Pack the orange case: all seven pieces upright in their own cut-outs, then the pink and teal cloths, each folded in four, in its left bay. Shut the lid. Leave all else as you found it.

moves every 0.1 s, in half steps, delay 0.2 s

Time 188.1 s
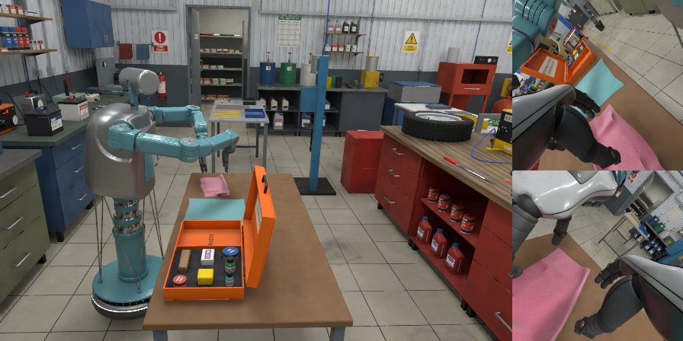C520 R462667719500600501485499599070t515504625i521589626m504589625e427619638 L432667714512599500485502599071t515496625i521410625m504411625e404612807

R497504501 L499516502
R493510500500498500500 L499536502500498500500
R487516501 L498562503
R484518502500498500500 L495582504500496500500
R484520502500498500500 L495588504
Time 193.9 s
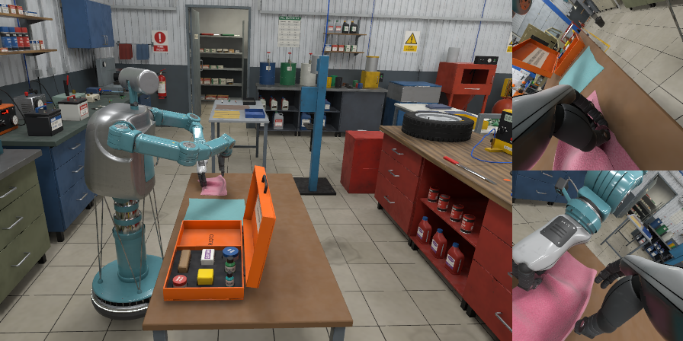C520 R457673720500600501482499598070t515504625i521589626m504589625e426623636 L431692715513599500483502599000t516465623i521450624m504454625e402625805

Lt501485495i499507497
L500492500t501486495
L503480499
L507466500
R500502500 L511458502t501487496i499507498
R500514500 L512454503
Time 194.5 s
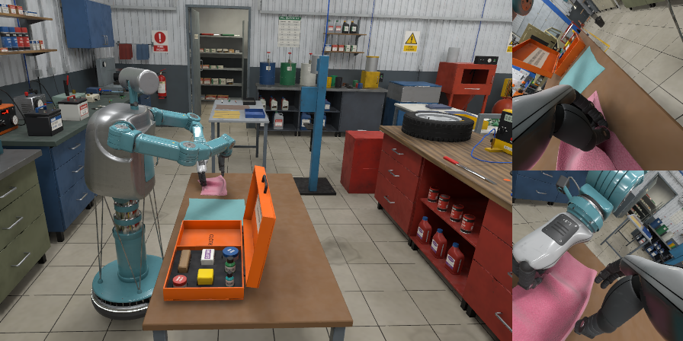C520 R457673720500600501482499598070t515504625i521589626m504589625e426623636 L431691715512599500483502599000t516464623i521450624m505453626e402624805

R500532500 L512454503
R500554500 L512460503
R500570500 L512466501t501486495
R500566500 L507480500
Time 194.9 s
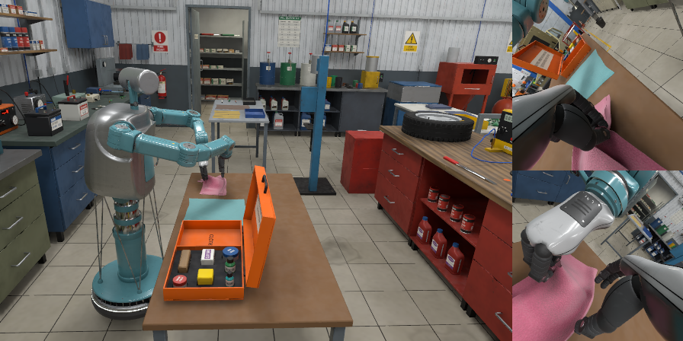C520 R457677720500600501483499598070t515504625i521589626m504589625e425626637 L434680716513599500483502599000t516464624i520450624m505453626e403618806

R500552500e494522508
R500530500e498510503
Re499502502
R500502500
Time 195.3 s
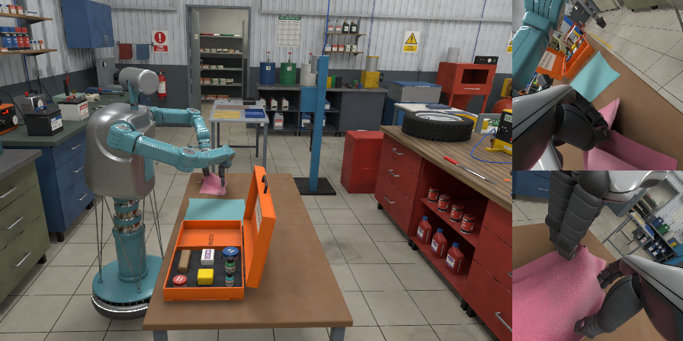C520 R457690720500600501482499598070t515504625i521589626m504589625e424632639 L435677716512599500483502599000t516464624i520450624m505453626e403617806

hold
hold
hold
Rt500504500i500496500m500495500 L500502500
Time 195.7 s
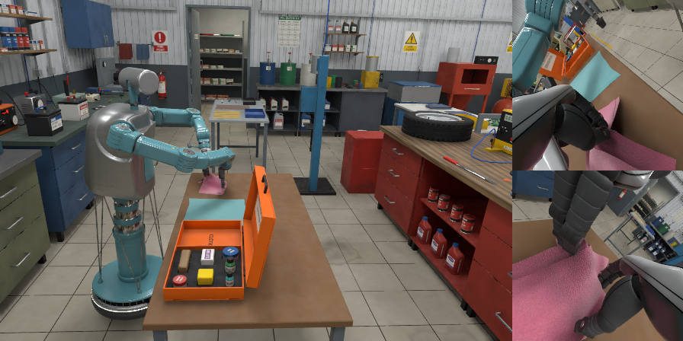C520 R457690720500600501482499598070t515504625i521589626m504589625e423631639 L435677716512599500483502599000t516464624i520450624m505453626e403617806

R500502500
Ri500496500m500495500 L500502500
Rt500503500i500496500m500495500
Rt500503500i500495500m500495500
Rt500503500m500495500
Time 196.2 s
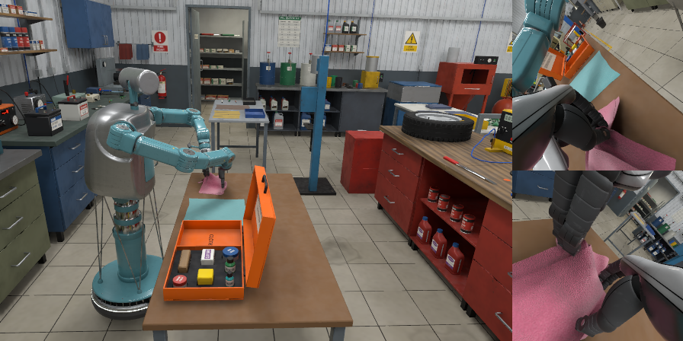C520 R457691720500600501482499598062t516508625i521585626m504584625e423632639 L435677716512599500483502599000t516464624i520450624m505453626e403617806

Rt499503500i500495500m500495500
Rt499504500i500495500m500495500
Ri500495500m500495500
Rt500504500i500495500m500495500
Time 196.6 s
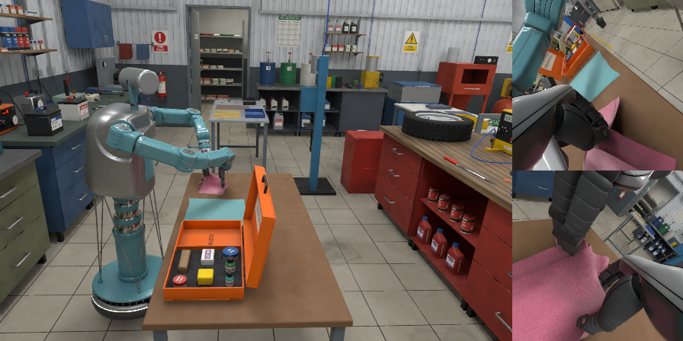C520 R457691720500600501482499598053t515511625i521580626m504578625e423632639 L435677716512599500483502599000t516464624i520450624m505453626e403617806

Rt500504500i500495500m500495500
Rt500504500i500494500m500495500
Rt500505500i500494500m500495500
Rt500505500i500494500m500495500
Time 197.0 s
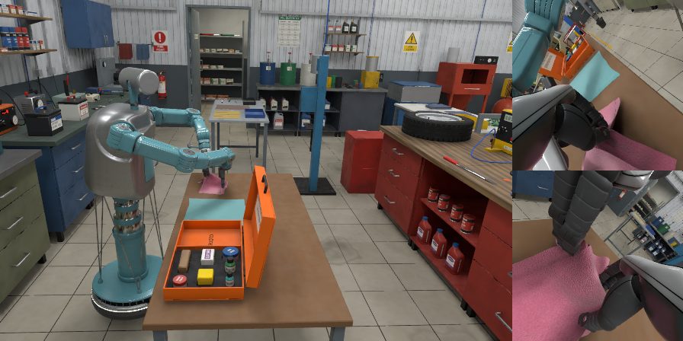C520 R457691720500600501482499598043t515515625i521574626m504572625e423632639 L435677716512599500483502599000t516464624i520450624m505453626e403617806

Rt500505500i500494500m500495500
Rt500506500i500494500m500495500
Rt500506500i500494500m500495500
Rt500506500i500494500m500495500
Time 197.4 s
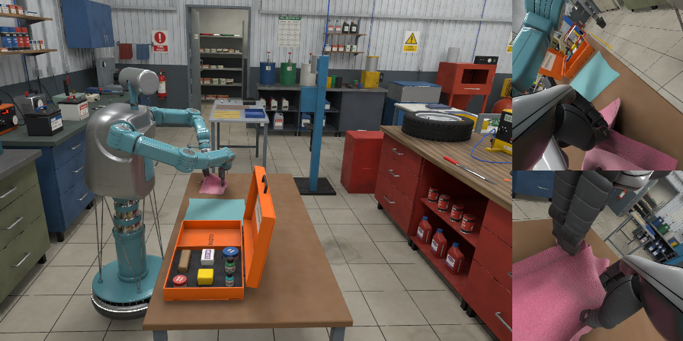C520 R457691720500600501482499598033t515519625i521567626m504567625e423632639 L435677716512599500483502599000t516464624i520450624m505453626e403617806

Rt500506500i500494500m500495500
Rt500506500i500494500m500494500
Rt500506500i500494500m500494500
Rt500506500i500493500m500494500
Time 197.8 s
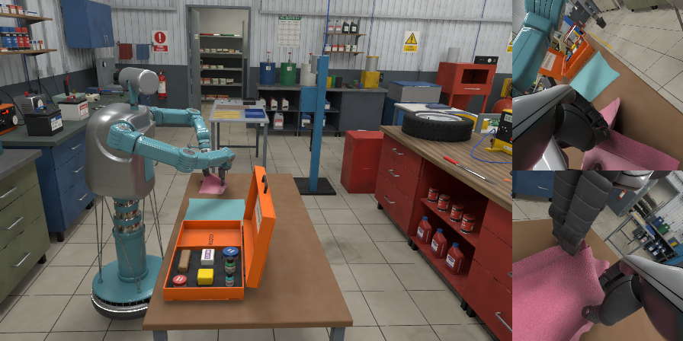C520 R457691720500600501482499598018t515527625i521560626m504560626e423632639 L435677716512599500483502599000t516464624i520450624m505453626e403617806

Rt500506500i500493500m500494500
Rt500507500i500493499m500494500
Rt500507499i500493498m500494499
R500498500t500508499m500494499 L500498500
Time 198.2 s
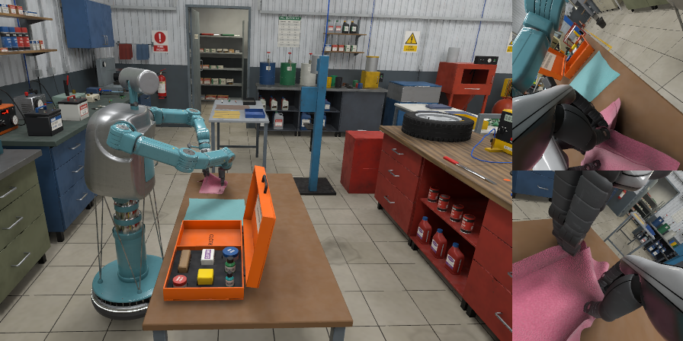C520 R457691720500600501482499598007t515533625i521554626m504554626e423632639 L435677716512599500483502599000t516464624i520450624m505453626e403617806

R503480499t500505499i500497499m500498499 L497490501
R504460501t500511497i499493498m500497498 L496478499
R506440502t501517495i499489496m500495497 L494464498
R509428501t502521493i498486495m500493497 L494454498e501470506
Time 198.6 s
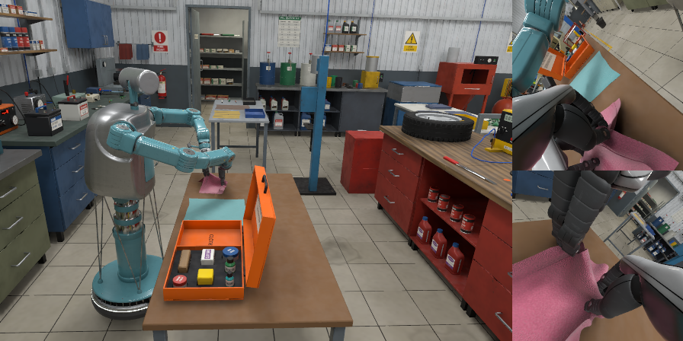C520 R457689720500600501482499598001t515534626i521551626m504550626e424631639 L435676716512599500483502599000t516464624i520450624m505453626e403617807

R509422501 L497448501
R509422501e510456500 L500448500
R509420504e508452503 L504448501
R509420501e507456505 L506450502
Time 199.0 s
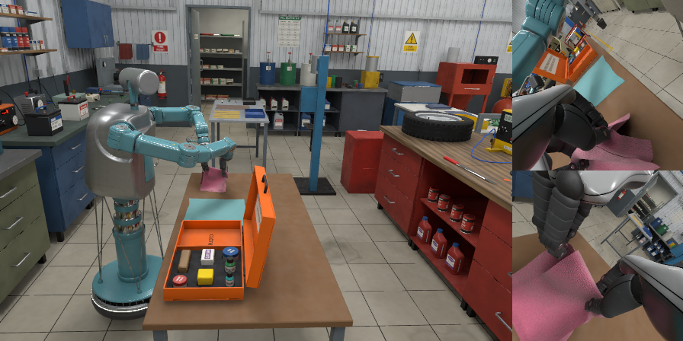C520 R459675720500600501482499598000t515535625i521551626m503550626e426624638 L434667716513599500483502599000t516464624i520450624m505453626e403611807

R509432501i499486494e504464505 L506460502
R506450502 L504472501
R503472502 L503486499
hold
